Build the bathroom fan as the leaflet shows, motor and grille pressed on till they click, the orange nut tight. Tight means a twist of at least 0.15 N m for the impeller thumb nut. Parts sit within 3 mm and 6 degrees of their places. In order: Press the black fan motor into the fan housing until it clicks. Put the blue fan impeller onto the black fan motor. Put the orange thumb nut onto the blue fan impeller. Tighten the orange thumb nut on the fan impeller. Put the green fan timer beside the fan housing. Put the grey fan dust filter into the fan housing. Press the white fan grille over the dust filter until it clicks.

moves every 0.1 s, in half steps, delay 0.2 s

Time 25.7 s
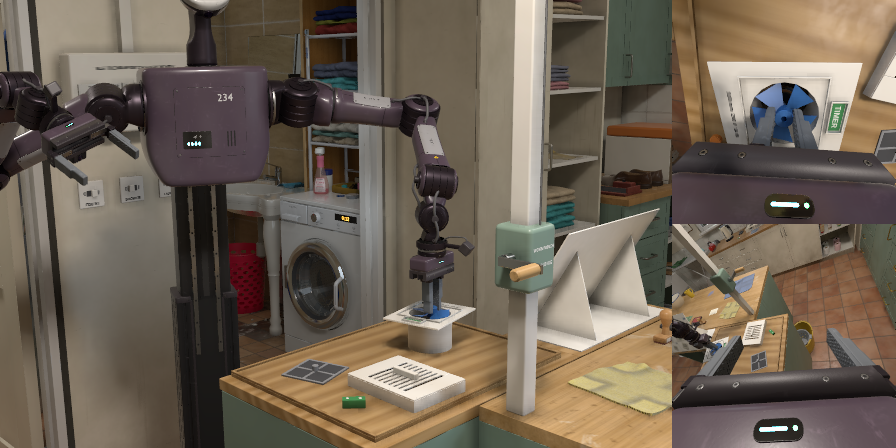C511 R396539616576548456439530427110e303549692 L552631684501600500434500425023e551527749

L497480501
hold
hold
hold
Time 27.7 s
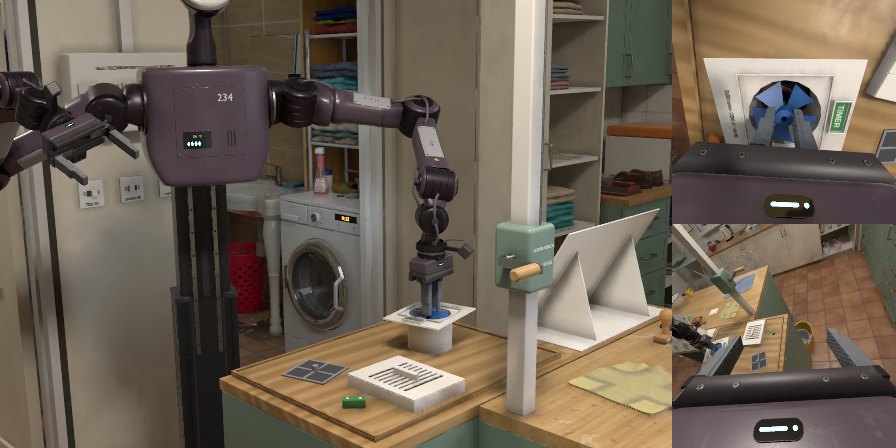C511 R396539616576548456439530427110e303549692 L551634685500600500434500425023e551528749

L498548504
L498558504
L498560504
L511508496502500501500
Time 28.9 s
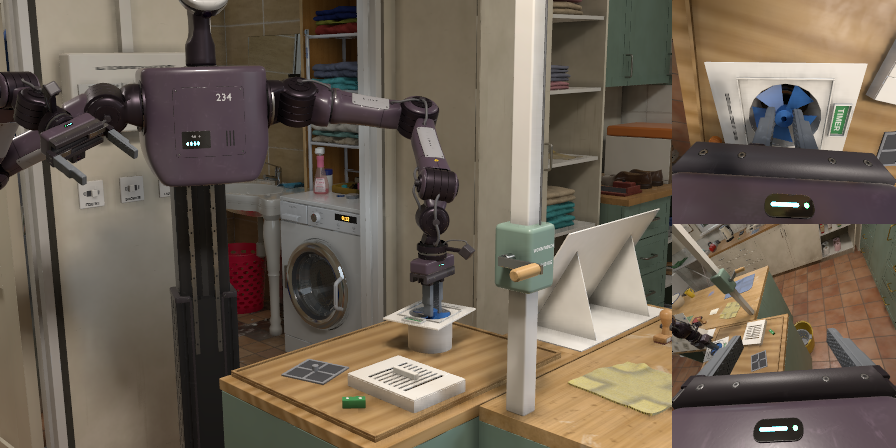C511 R395539616576548456439530427110e303549692 L552634684501600500434501425023e550529748

L501498503
L501496503
L499494502496500498500
L497492503495500496500
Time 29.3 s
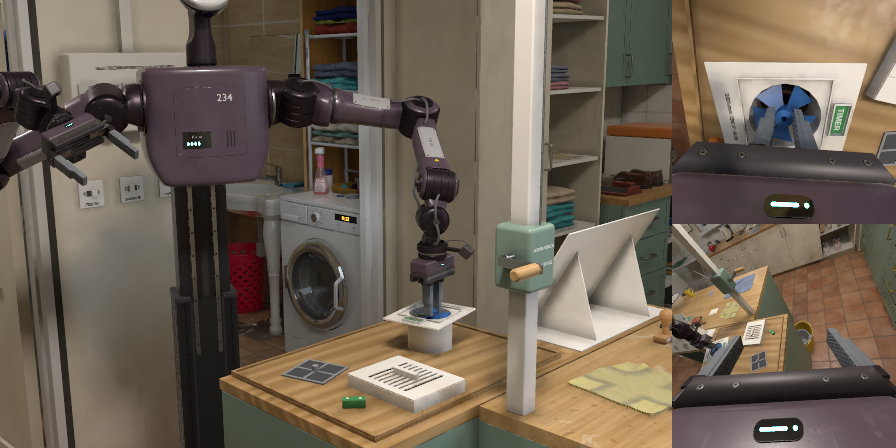C511 R396539616576548456439530427110e303549692 L552634684501600500434500425023e550528749

L494494504492500494500
L493498506492500494500
L494500504495500497500
hold
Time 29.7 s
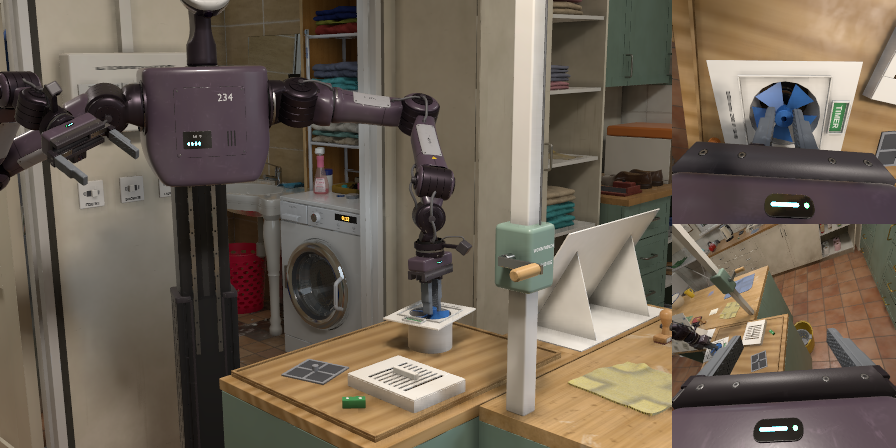C511 R396539616576548456439530427110e303549692 L552633684504600495434499425023e550527751

hold
hold
hold
L497502501
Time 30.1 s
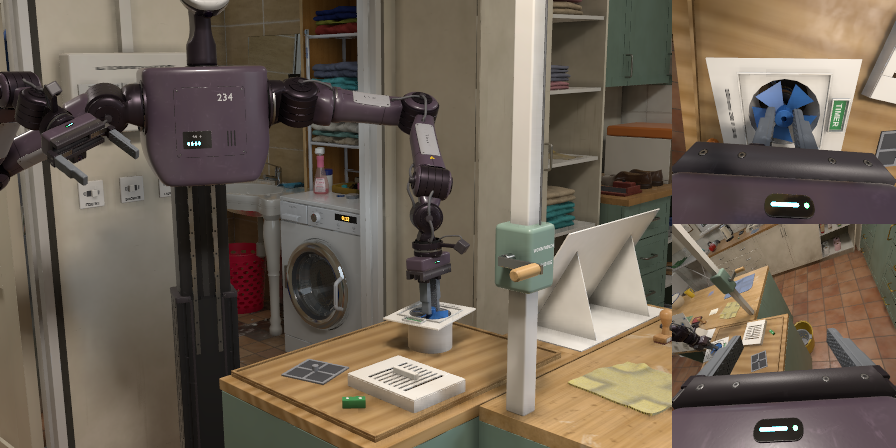C511 R396539616576548456439530427110e303549692 L551634685505600494434498425023e550526753

L497504501
L499508502
L499510502
R499500502 L499510502
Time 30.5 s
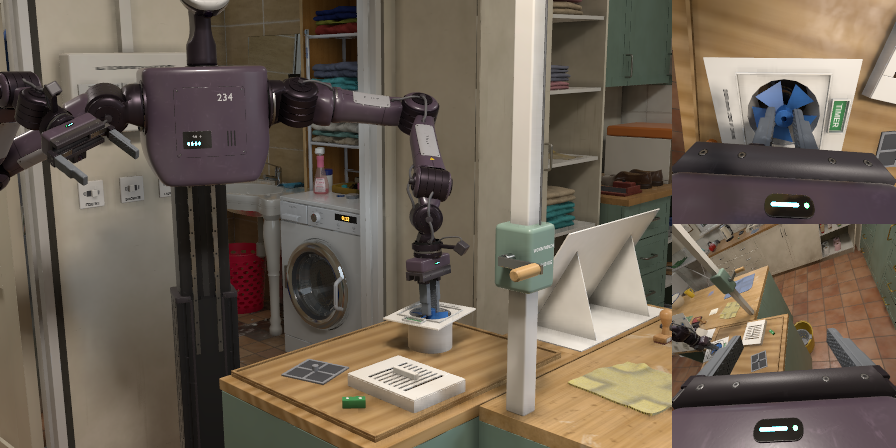C511 R396539616576548456439530427110e303549692 L551634684505600494434498425023e550526753

L499510502
L499510502
L499510502
L499510502
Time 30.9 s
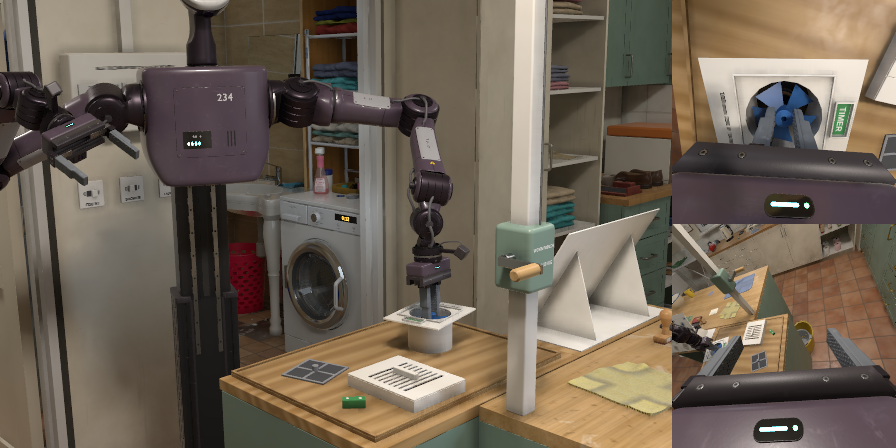C511 R396539616576548456439530427110e303549692 L551637684504600494434498425023e550527752

L497510501
L497510501
L499510502
L499510502
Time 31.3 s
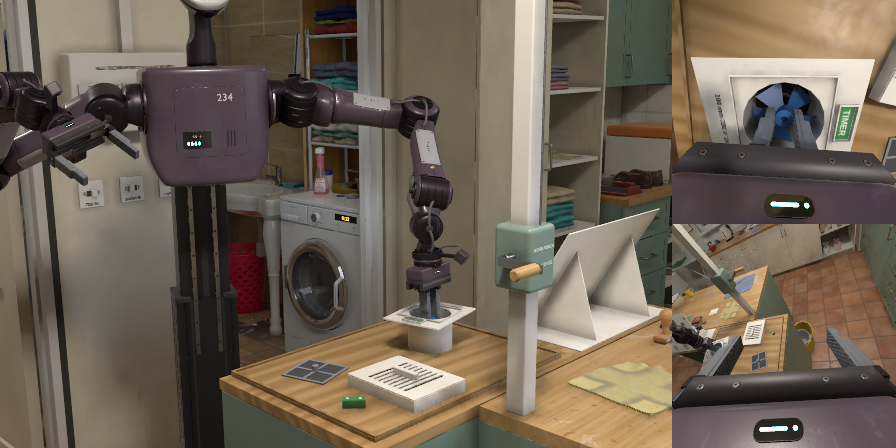C511 R396539616576548456439530427110e303549692 L551639684504600494434498425023e550528751

L499510502
L499508502
L499504502
hold
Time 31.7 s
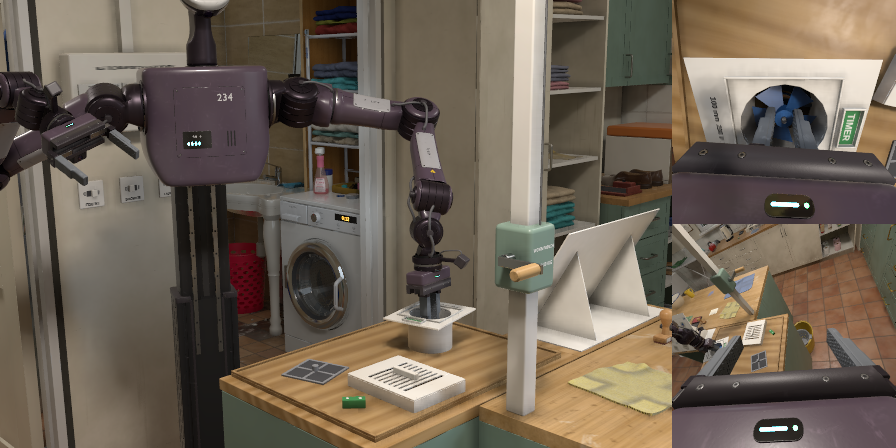C511 R396539616576548456439530427110e303549692 L551642684504600494434498425023e550529750

hold
L499500502500500500515
L499496502
L499478502
L499458502
L499442502
L497436501
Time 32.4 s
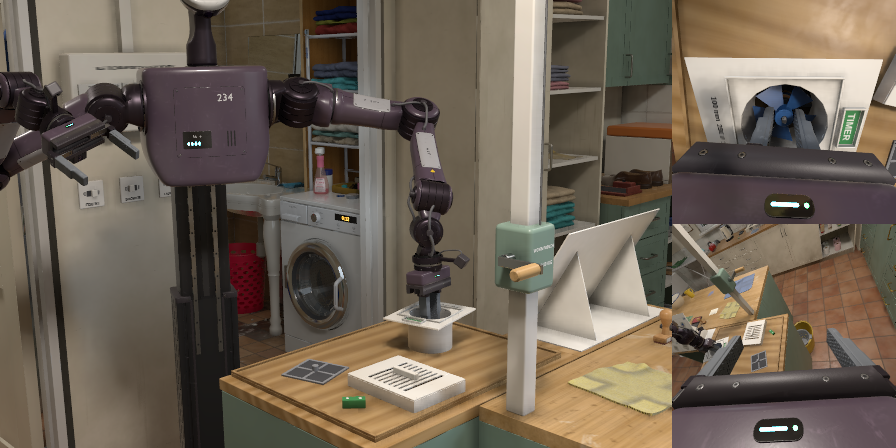C511 R396539616576548456439530427110e303549692 L551640684505600494434498425034e550529750

L497448503
L499464502
L502480501
hold
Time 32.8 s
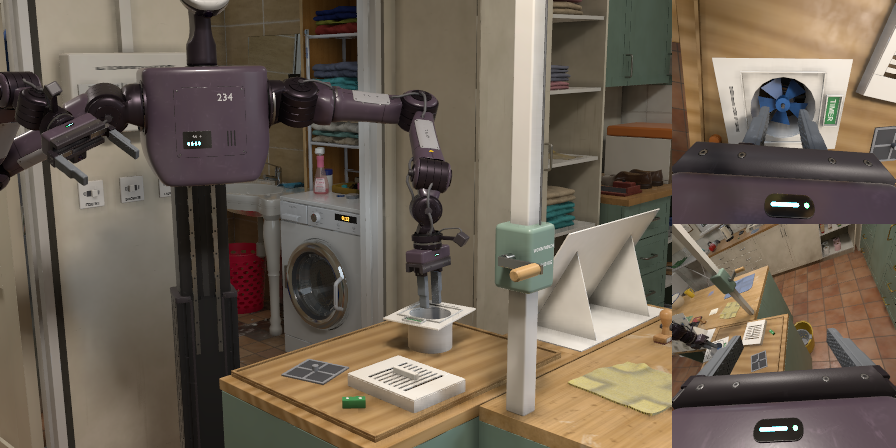C511 R396539616576548456439530427110e303549692 L551628685505600494434498425038e550524755

hold
hold
L497500503 B500501502
B499505509
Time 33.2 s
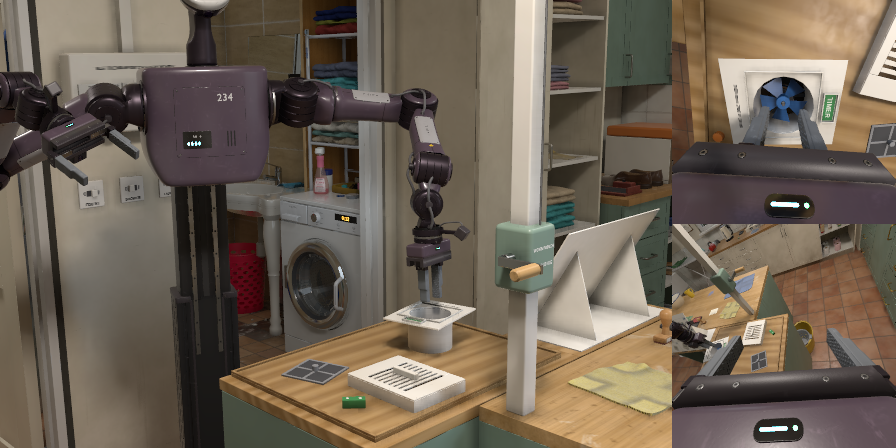C511 R396539616576548456439530427110e303549692 L551626684504600494434498425038e550524755

B496512523
B493520540
B491528554
B490533563
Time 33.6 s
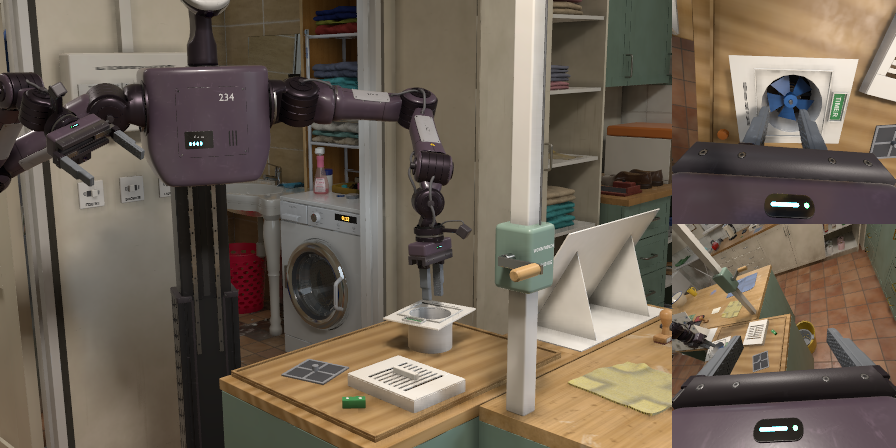C511 R401539616578548459441530425110e307549690 L554626690505600494437499423038e552524761

B489535567
B489534567
B489532562
B491528554
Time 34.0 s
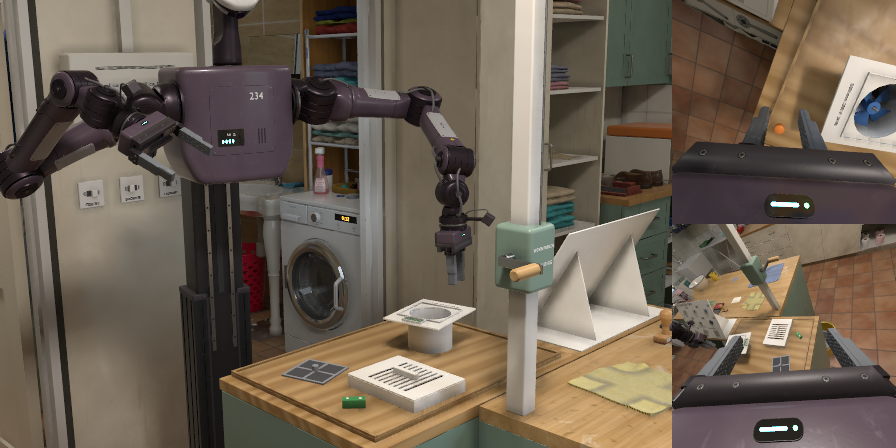C511 R437539625584548473456530415110e330549679 L574626725506600495452498412038e557524794

B493521542
B496513526
B498505510
hold
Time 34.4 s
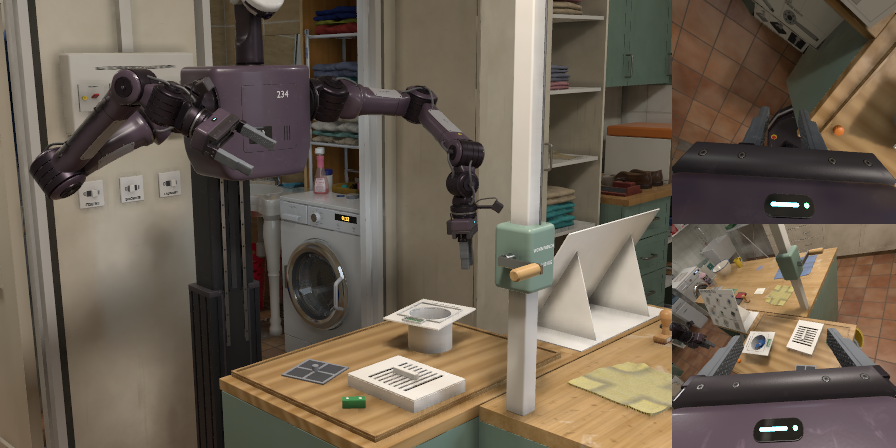C511 R466539639587548487470530409110e351549674 L584626760506600496467498406038e557524824

L496496496
hold
hold
hold
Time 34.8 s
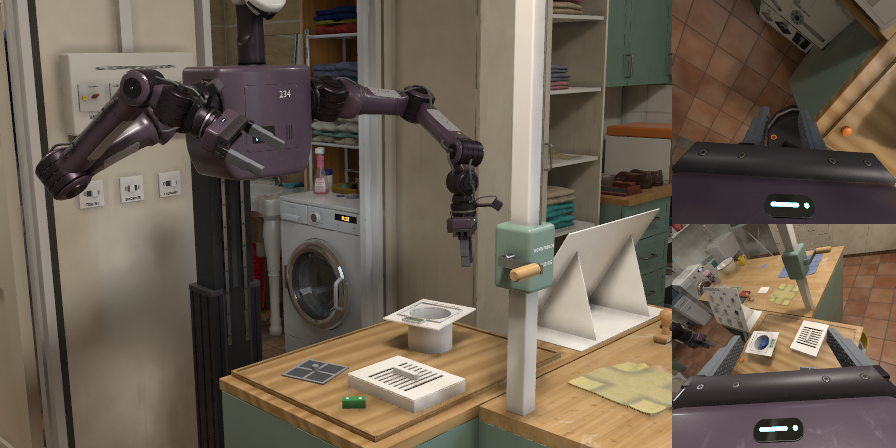C511 R468539639587548489472530409110e353549673 L584626762507600496468498405038e556524827

hold
hold
hold
R497502500500500500460 L494498497500500500506
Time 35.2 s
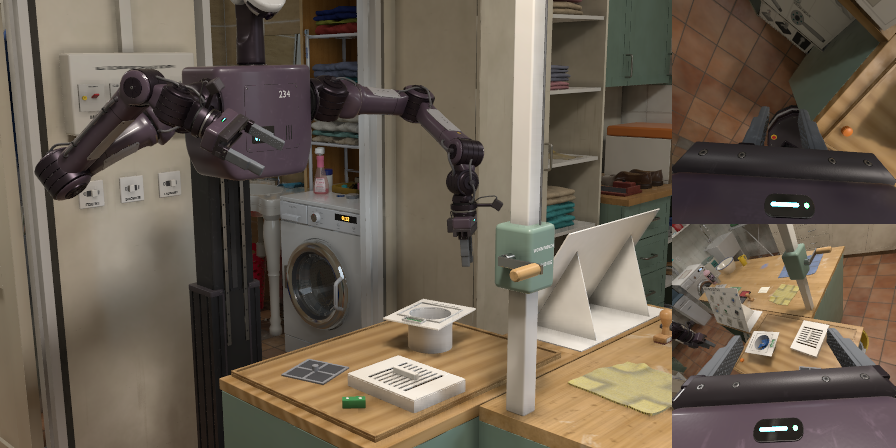C511 R468539640587548489472530409110e353549673 L585626763507600496469498405038e556524827

R507518507497496500460 L485504487500504500500
R520538517496490501460 L470510473501510501500
R536562524496484501500 L454516455503516503500
R544576528493480501460 L445520442503522503500
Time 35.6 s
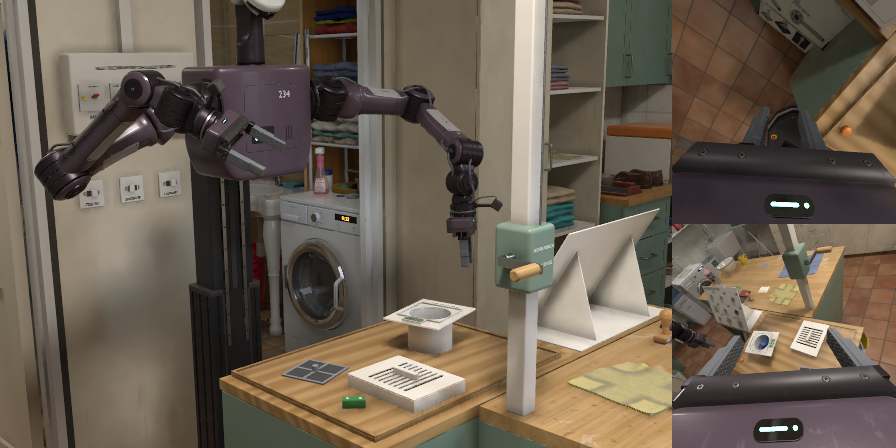C511 R469541640587548490473529408110e353549673 L583626761506600496467498405038e557524827

R547584528492478500468 L438522435503524503500
R547586530492478500500 L435522435503524503500
R547586533490478501500 L434522436503522503500
R547584533490478501500 L436522439503522503500
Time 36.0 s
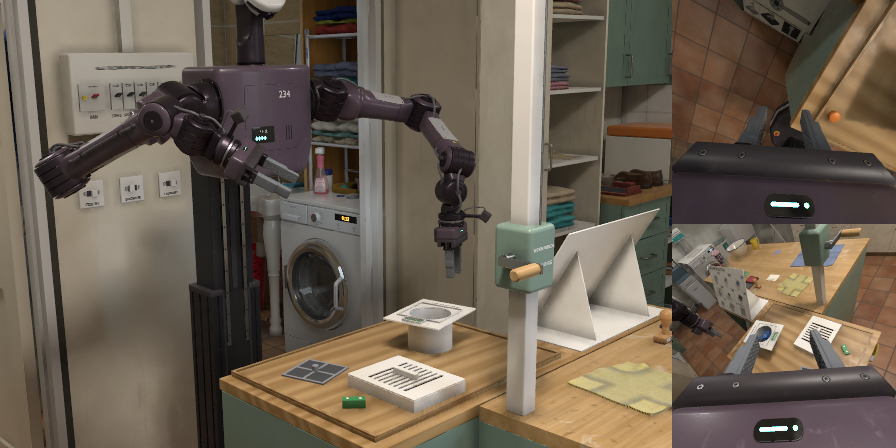C511 R479556645587548500486524404059e353548673 L572631750504600497454499411044e560531818

R545586529490478501500e537512466 L444520445503520503500
R545586529490478501500e551548478 L454516453503518503500
R547586533493478501500e559566487 L465512464501514501500
R548586535493478501500e564568493 L474508478500508500500
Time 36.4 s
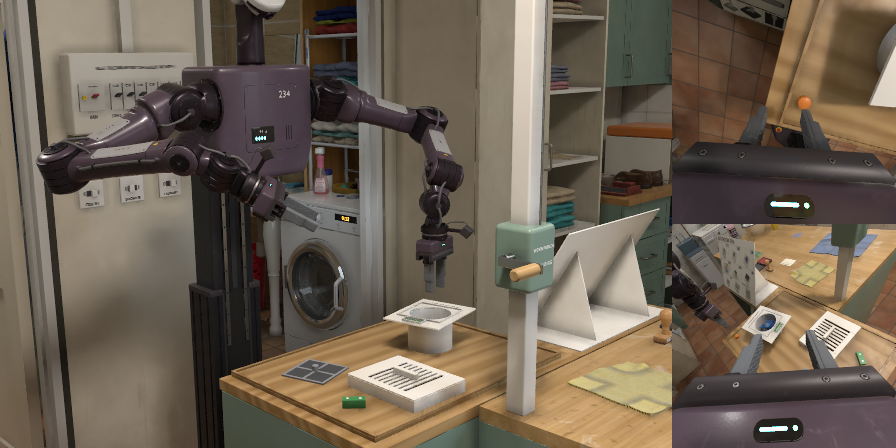C511 R490576652586550511503517402055e358546666 L559636736501600499440500420044e563539805

R548584535490478501500e567562496 L488504492500504500500
R548584535490478501500e571556498
R548584535490478501500
R548584532491478502500 L499498501
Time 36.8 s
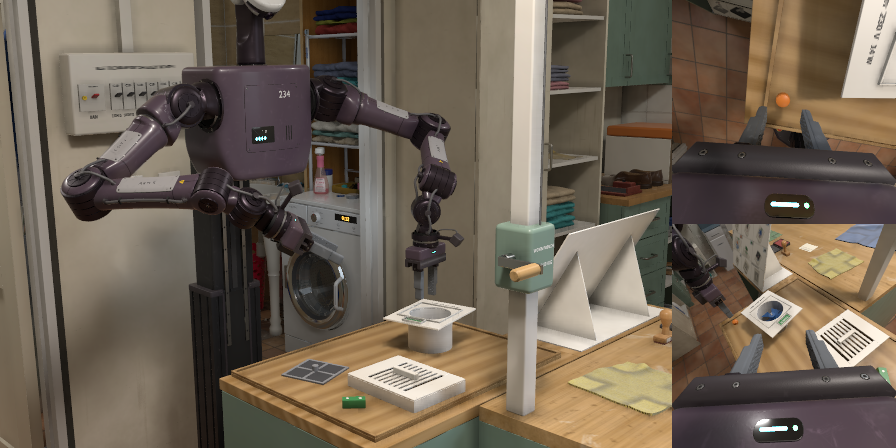C511 R501595658583551522519511402055e371560664 L553638730500600500434500425044e563542798

R547584530491478502500
R545582529491478502500
R538576527491480502500
R534564523493484501500
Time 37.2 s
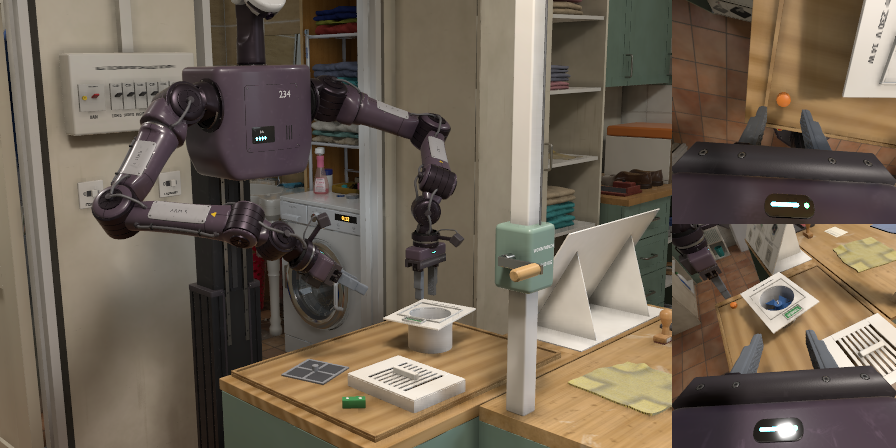C511 R512614665578554533536505407055e386569664 L553638730500600500434500425044e563542798

R525548518494488500500
R516532512497492500500
R505516506
R500504503499500501500
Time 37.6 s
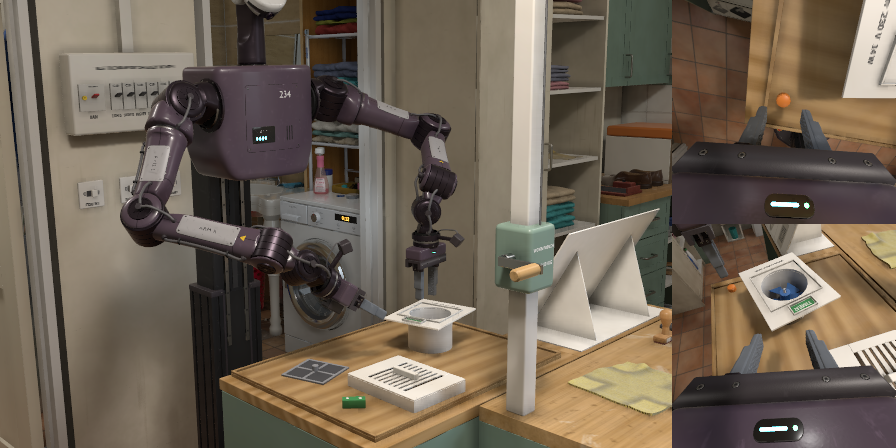C511 R520629670572556540548501412055e399573664 L554638730500600500434500425044e563542798

hold
hold
hold
hold
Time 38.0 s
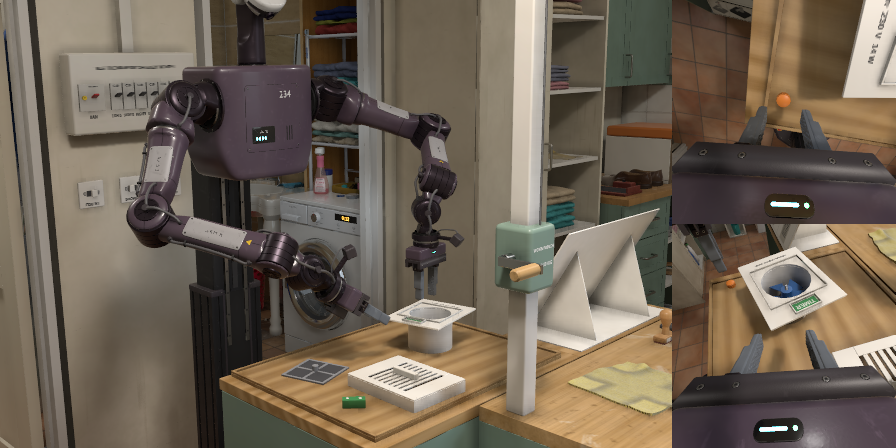C511 R521631671571557540549500413055e402573664 L553638730500600500434500425044e563542798

R497496500
R496496501 L499498499
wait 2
R497498500
hold
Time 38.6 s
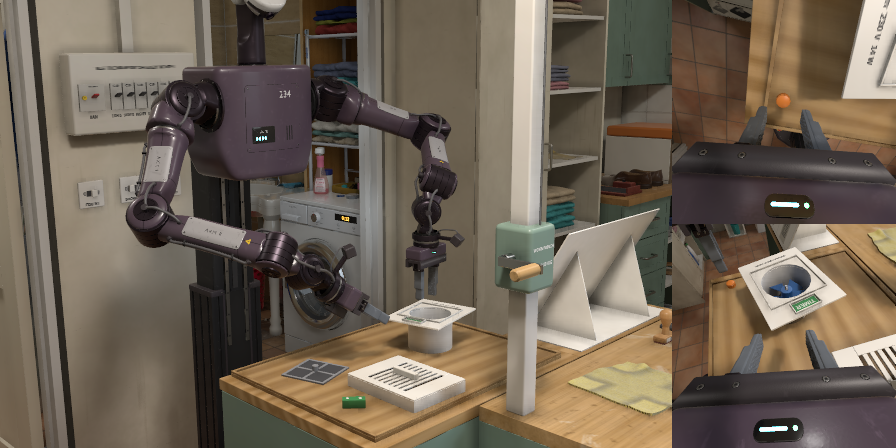C511 R521631671571557540549501413055e401573664 L554638730500600500434500425044e563542798

L497510503
L497530503
L497544503
L497550503e496516484
L496546504
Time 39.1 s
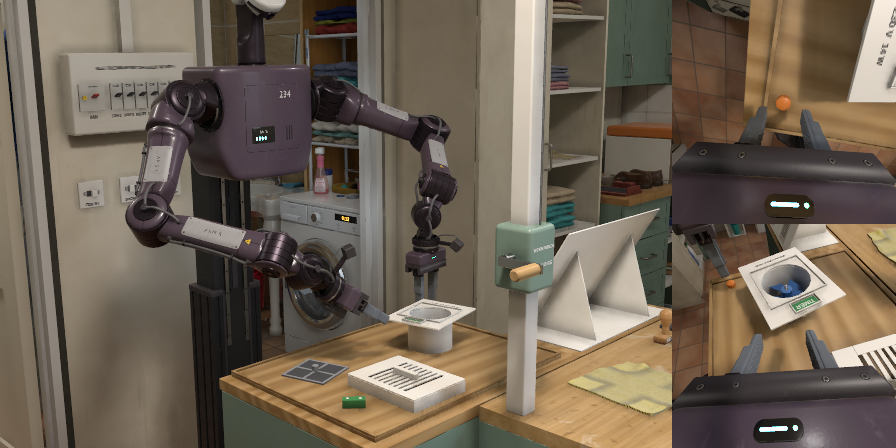C511 R521631671571557540549501413055e401573664 L553643730500600500434500425044e563543798

L499536501
L497524503
hold
hold
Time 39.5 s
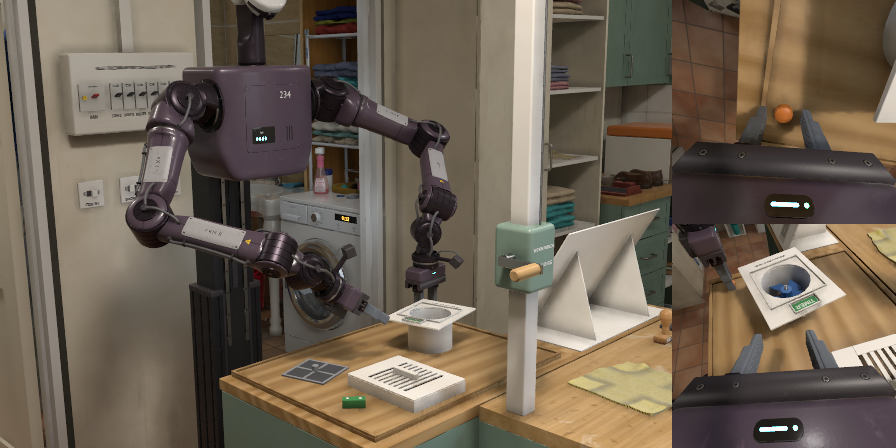C511 R521631671571557540549501413055e401573664 L553652731500600500434500425044e562546796

hold
L497500503501500501460
L496500501501500501460
L496500501500500500460
hold
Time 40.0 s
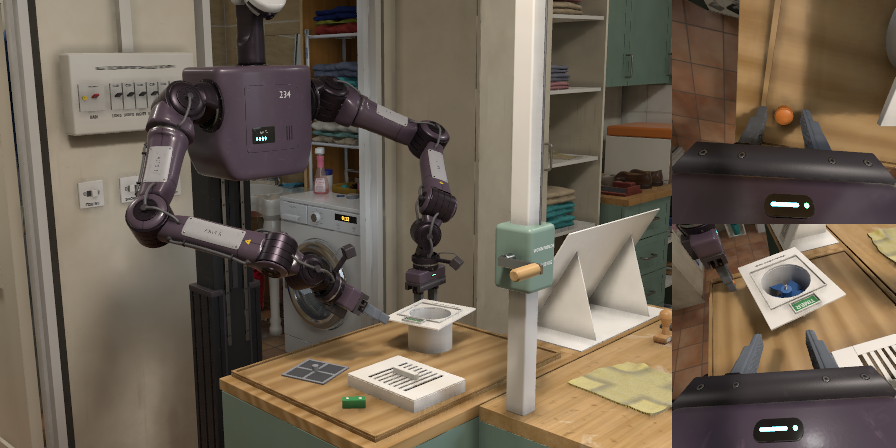C511 R521631671571557540549501413055e401573664 L553652731500600500434500425044e562547795

hold
L497500500499500501467
hold
hold
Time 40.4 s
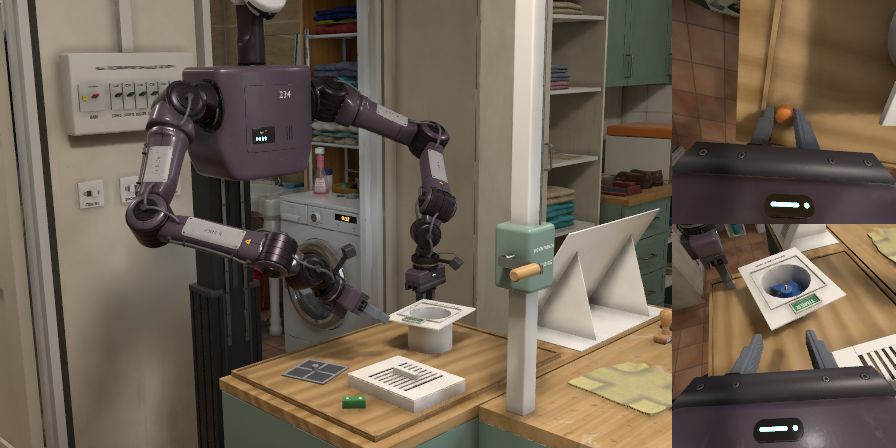C511 R521631671571557540549501413055e401573664 L553652731500600501434501425024e561547795

hold
hold
L499476499500498500500
L499448493500494500500
L498424477500484500500
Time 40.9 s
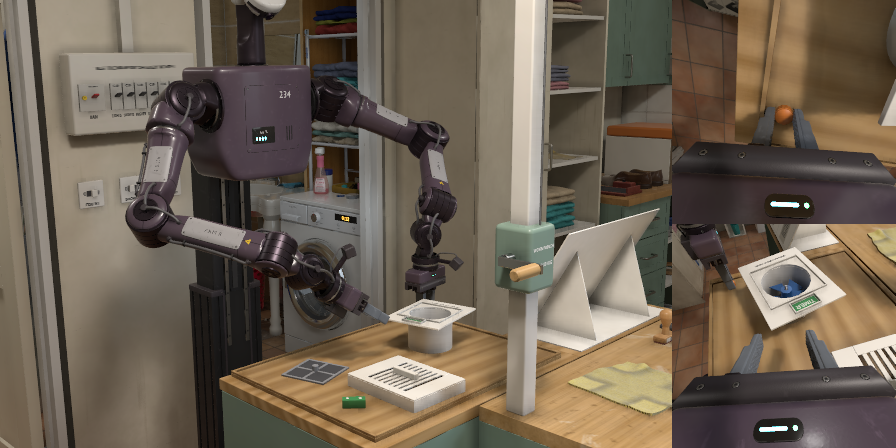C511 R521631671571557540549501413055e401573664 L553652731500600500434500425024e561547795

L496414463500472500500
L495424453500466500500e509482459
L495442450501464499500e511476447
L497460449501464499500e510474440
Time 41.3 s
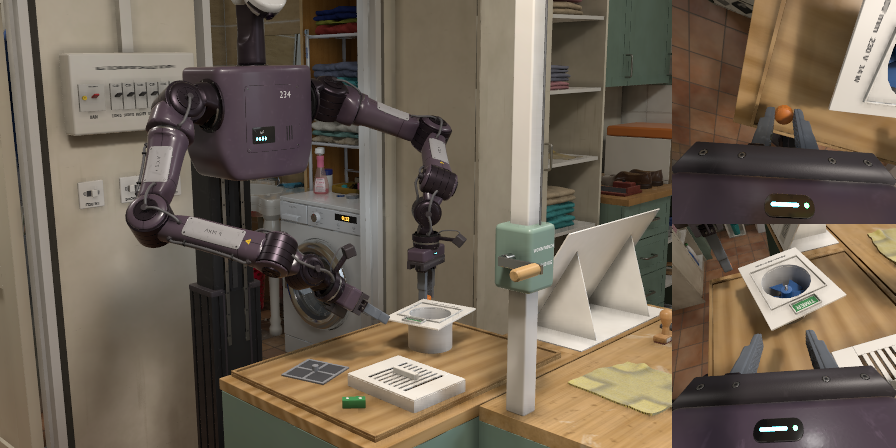C511 R521631671571557540549500413055e401573664 L553636725500600499446499416024e563543795

L497474449500462500500e507474439
L495482450500462500500e504474439
L495488450500464500500e500476438
L495490450500464500500e497474438
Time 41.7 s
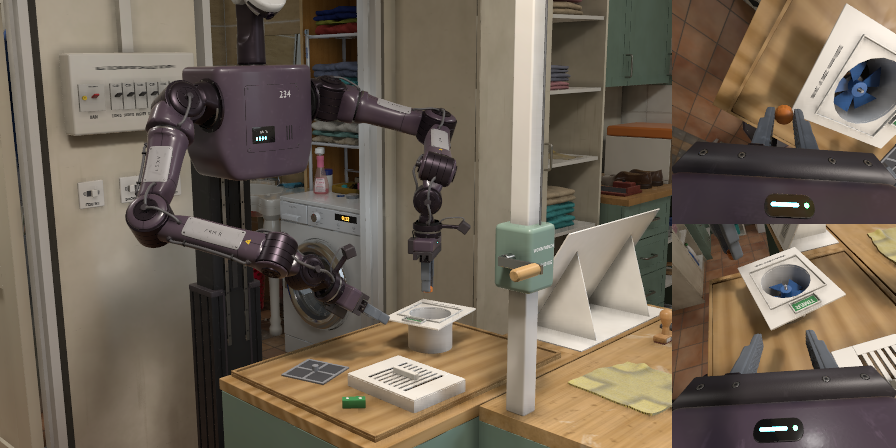C511 R521631671571557540549501413055e401573664 L553628713500600500472500404024e565537783

L497494452500462500500e493484442
L497496452500462500500e488498448
L495498450500464500500
L497500452499464499500
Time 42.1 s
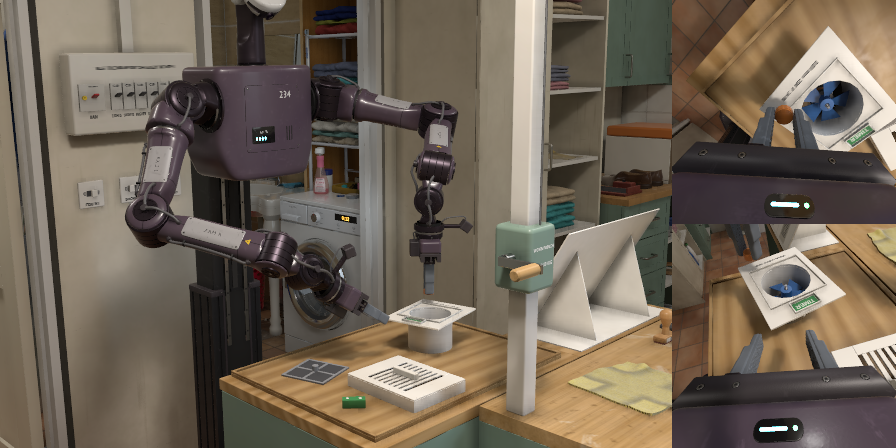C511 R521631671571557540549501413055e401573664 L552627702500600501500501400024e565532771

L495500453499464499500
L495500456500466500500
L496500460500470500500
L497500470499478499500
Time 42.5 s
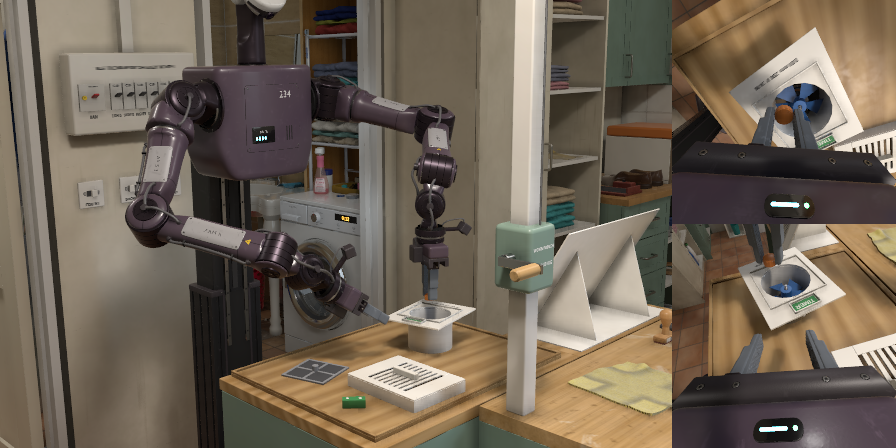C511 R521631671571557540549501413055e401573664 L551627691500600500528500404024e561534761

L498498483499486499500
L497498494
L499498501500498500500
hold
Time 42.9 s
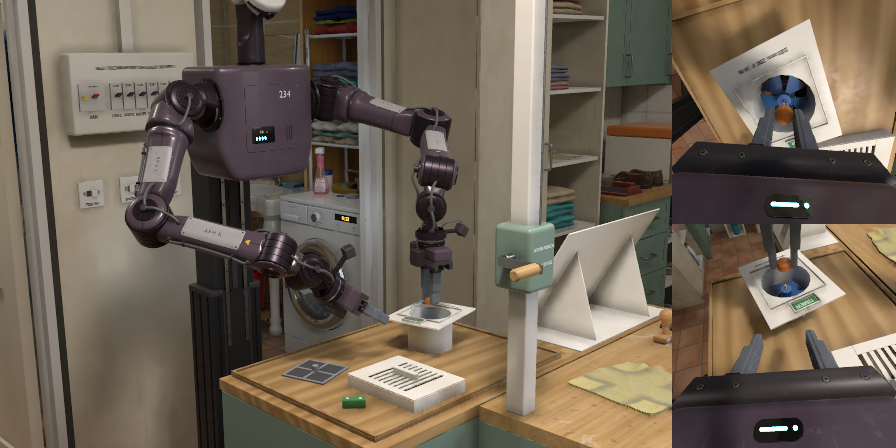C511 R521631670571557540549501413055e401573664 L551627685500600500542500409024e558536755

hold
hold
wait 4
R511508509 L498516504
R523518517 L497534503
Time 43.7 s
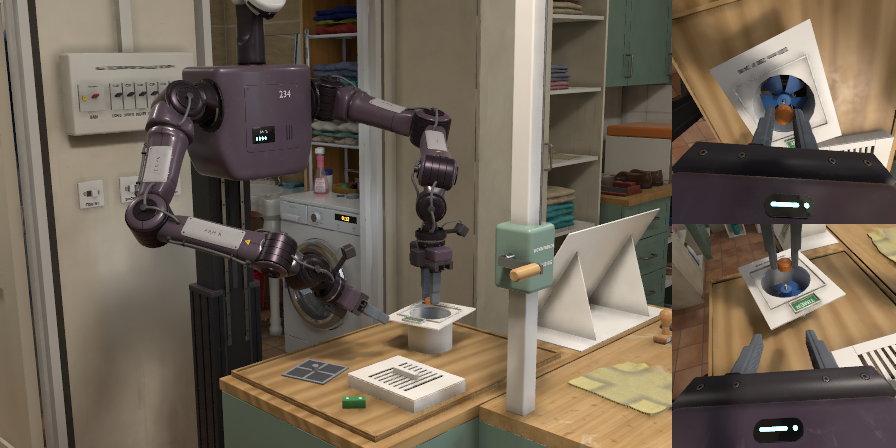C511 R521631671571557540549501413055e401573664 L551627685500600500542500409024e558536754

R530524521 L497538503
R532526523 L499530501
R529522520499500499500 L499516501
R520516517e530498497
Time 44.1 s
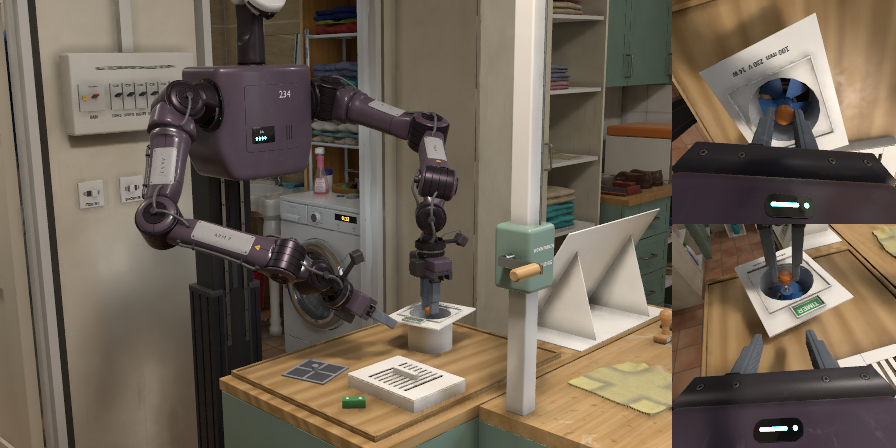C511 R526635674571557540549501413055e406574665 L551634685500600501542501409024e557538754

R514512512e524494491
R511510509e523496495
hold
R501500501
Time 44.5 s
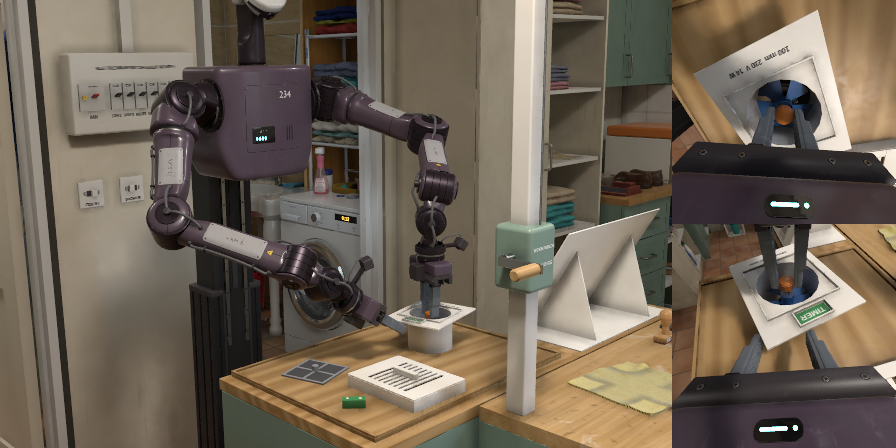C511 R531639677572557540549500413055e411575665 L551635685500600500542500409024e556539753

R499500501
hold
hold
hold
L496500501
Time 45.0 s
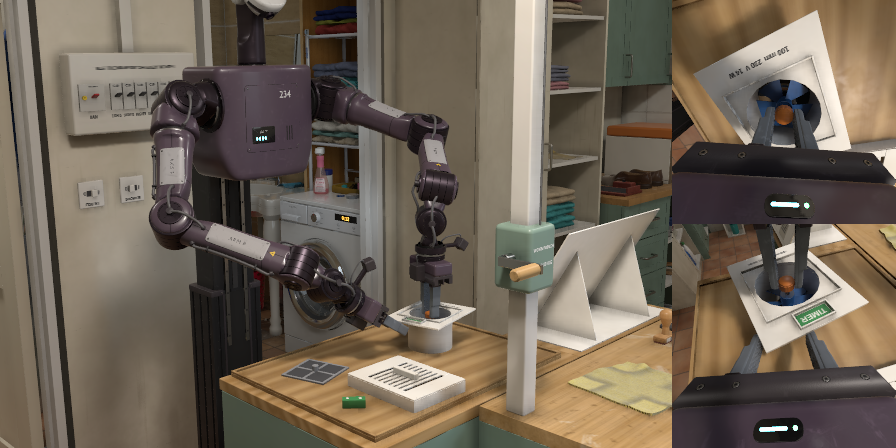C511 R532639677572557540549500413055e412575665 L551635685500600500542500409024e556539753

L496502501
L496506501
L499508501
L500510503
L500512503
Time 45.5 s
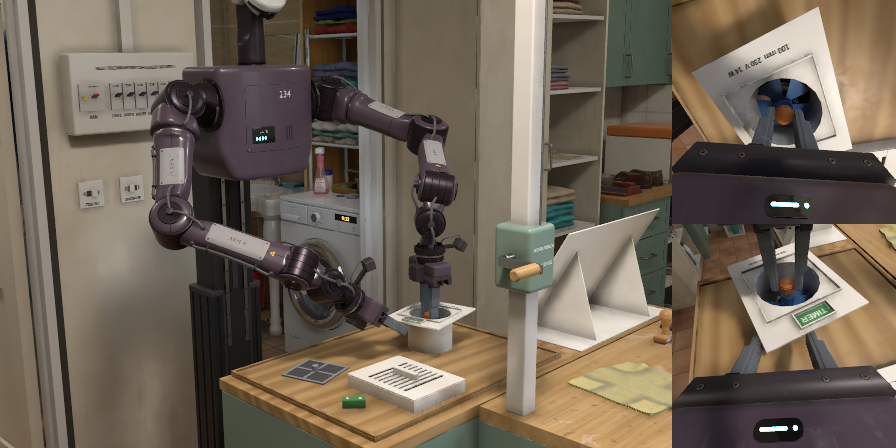C511 R532639677572557540549500413055e412575665 L550636685500600500542500409024e556540753

L500514503
hold
hold
R488488492 L500498503
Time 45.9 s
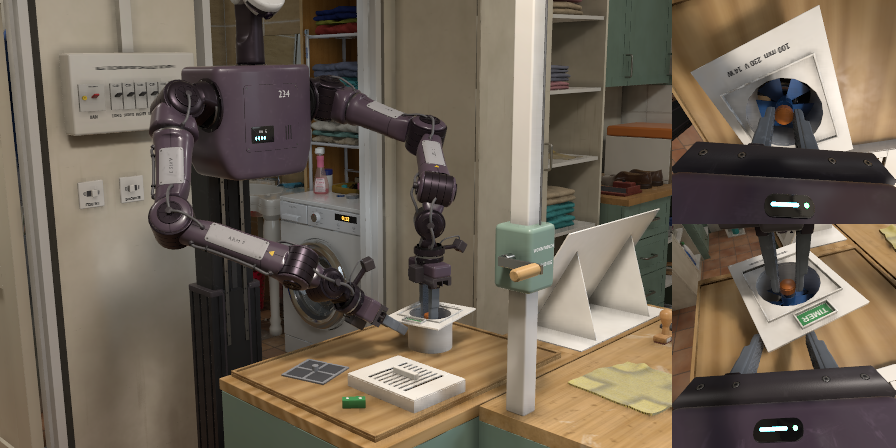C511 R531639677572557540549500413055e412575665 L550636685500600500542500409024e555540753

R474476483 L500484503
R463468477 L499464501
R459464478 L497454503
R464470484501500501500 L496460504e506476497
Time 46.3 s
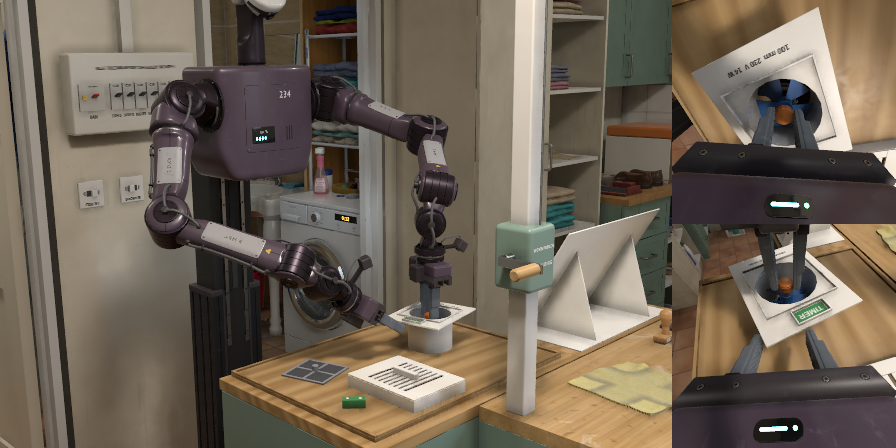C511 R529637675572557540549500413055e409574664 L551635685500600500542500409024e556540753

R475480490 L497472506e504476496
R489490494 L500486503
R499496499
hold
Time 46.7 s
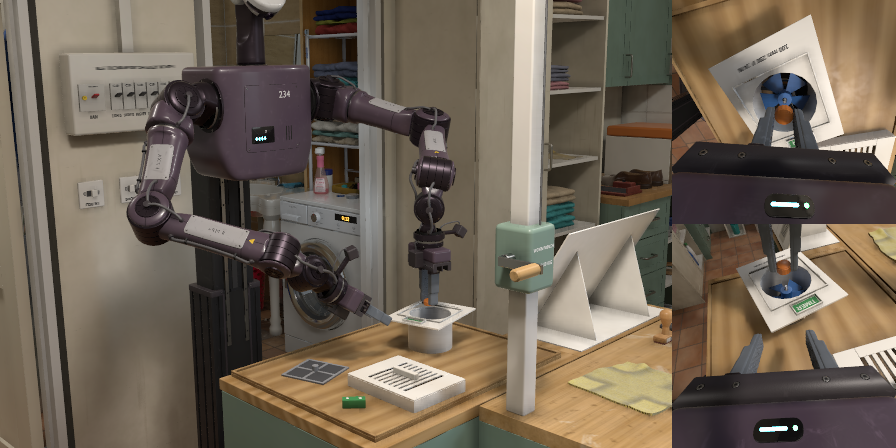C511 R522631671571557540549501413055e402571661 L550627685500600500542500409024e558535754

hold
hold
hold
hold
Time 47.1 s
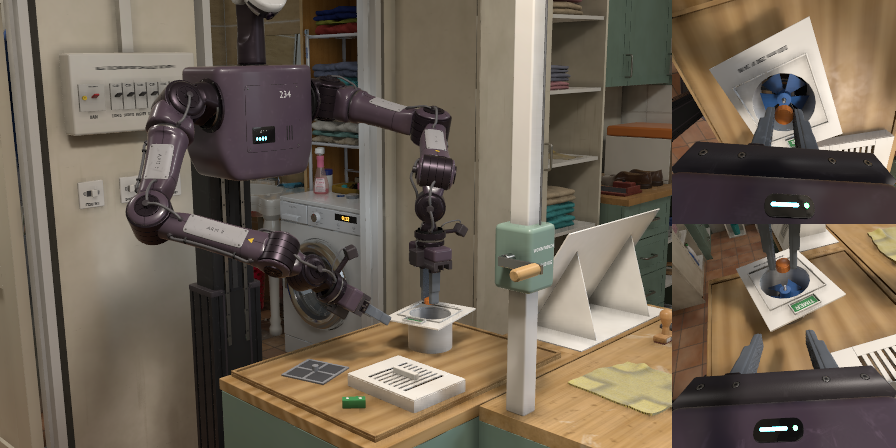C511 R522631670571557540549501413055e402571661 L550627685500600500542500409024e558534754

hold
hold
hold
R500498503
hold
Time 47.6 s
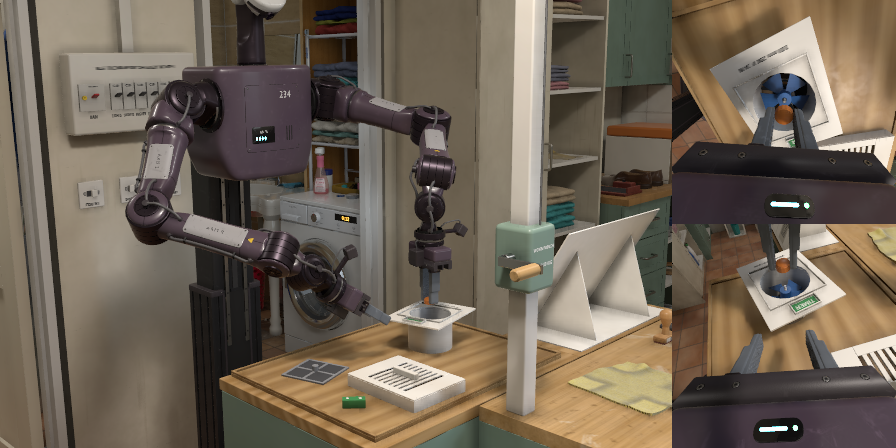C511 R522631671571557540549501413055e402571661 L550627685500600500542500409024e558534754

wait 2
R515514511 L500518503
R530528521499500499500 L501536501499500501500
R537530526 L501538501
R532526523 L499528501
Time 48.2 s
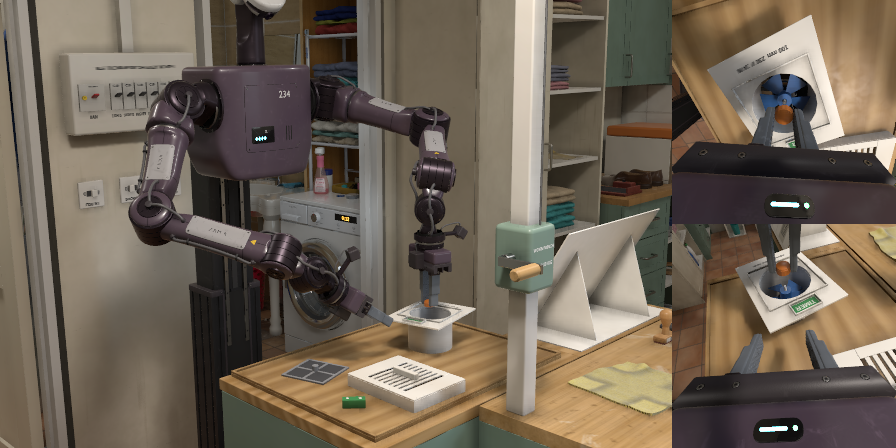C511 R524633672571557540549501413055e403571661 L550630685500600500542500409024e558535754

R525520518 L497516503
R518516514
R510508508
hold
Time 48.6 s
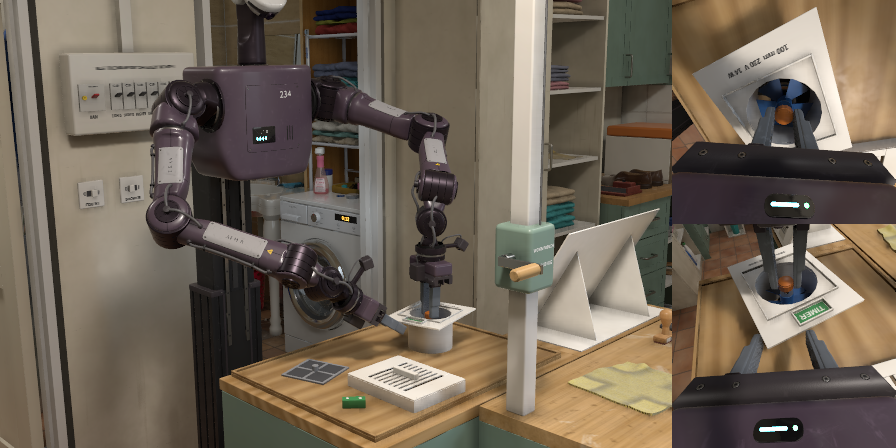C511 R531639676571557540549500413055e411574664 L551635685499600500542500409024e556538753

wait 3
L499500501
L500502503
L500504503
L500508503
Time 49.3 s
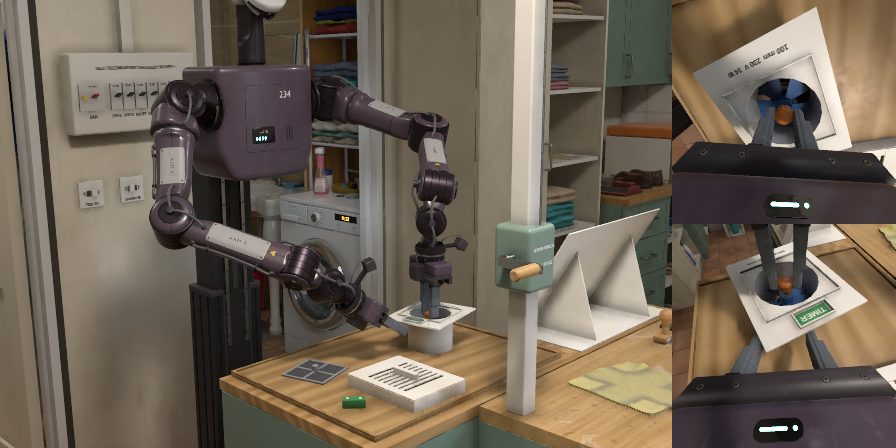C511 R532640676572557540549500413055e412574665 L551635685499600500542500409024e556538753

L497510503
L497510503
hold
hold
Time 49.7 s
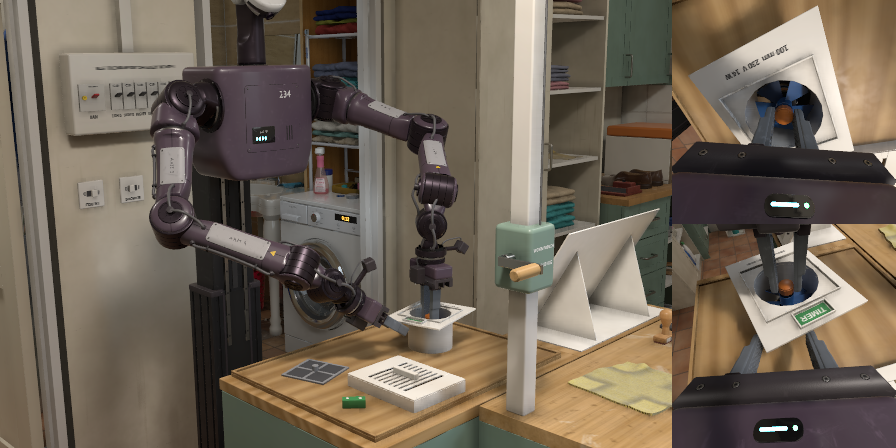C511 R532640676572557540549500413055e412574665 L551637685499600500542500409024e556539753

L497502503499546499500
L497502503499594499500
L497502503500610500500
L497502503500610500500e497472479
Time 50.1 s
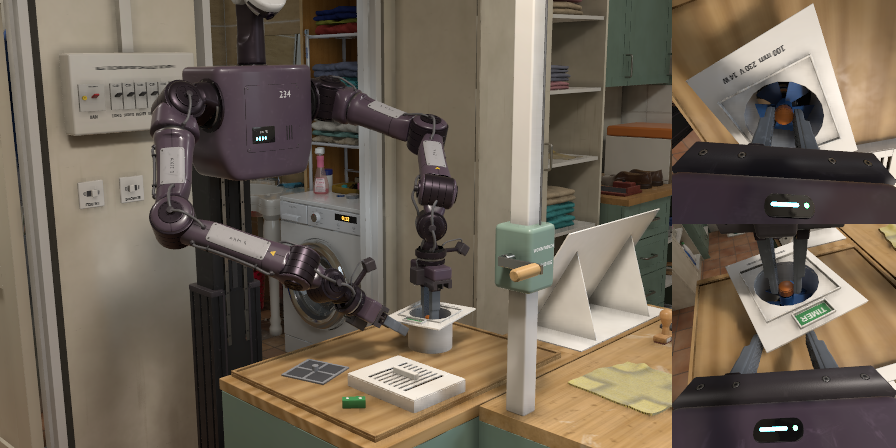C511 R532640677572557540549500413055e412574665 L551638685500600500529500404024e556539753

L497502503499612499500
L497502503499612499500
L497502503500610500500
L498502504500610500500
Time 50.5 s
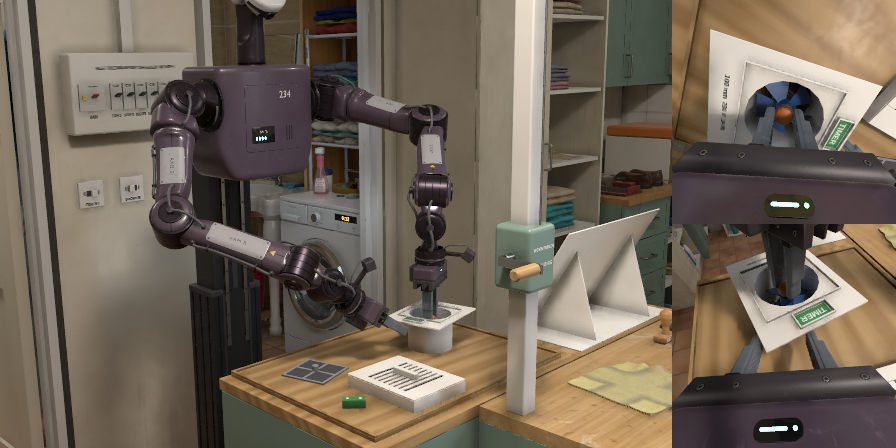C511 R532640677572557540549500413055e413574665 L551638685500600500449500414024e556533750

L498502504500612500500
L500502503500612500500
L500502503500610500500e487470474
L500502503500610500500e488480478
